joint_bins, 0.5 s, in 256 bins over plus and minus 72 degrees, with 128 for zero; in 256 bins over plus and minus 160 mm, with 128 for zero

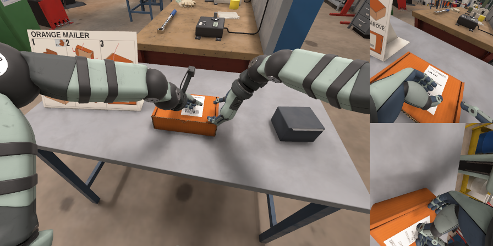R joints 128 16 45 77 25 -56 155, 572 -40 94, 51 60 -61, -78 3 -62, 42, tips 13 11 104, 16 63 105, 4 68 105, -10 68 102. L joints 131 19 51 102 39 9 66, 596 26 102, 37 -75 -56, -65 -63 42, 20, tips 12 -23 104, 17 -56 105, 4 -56 105, -9 -63 104. Torso joints 563. Base. Camera 131 10 496, 68 9 -73, 12 -99 0

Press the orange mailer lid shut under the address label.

128 128 128 127 128 128 128 150 128 128 128 129 131 128 128 128 128 128 128 128 126 119 130 121 129 126 132 63 128 128 128 128 128 128 128 128 128 128 133 127 128 128 128 128
